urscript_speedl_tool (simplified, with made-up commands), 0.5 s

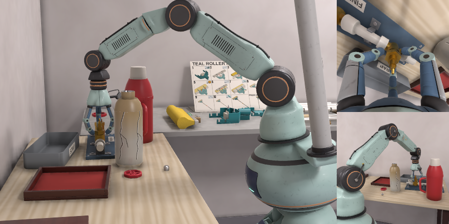R -249 362 1596, 0 100 0, 21 0 -98, 45, tips 0 -30 147, 26 15 147, -26 15 146. Base. Camera 1227, 0 18 98, 100 0 0

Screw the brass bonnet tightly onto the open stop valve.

speedl(in_tool([0.000, -0.001, 0.000, 0.00, 0.00, -0.27]), a=5)
rq_move(191)
set_thumb([0.000, 0.010, 0.000])
set_index([-0.010, -0.006, 0.000])
set_middle([0.009, -0.005, 0.000])
set_base([0.000, 0.000, 0.000])
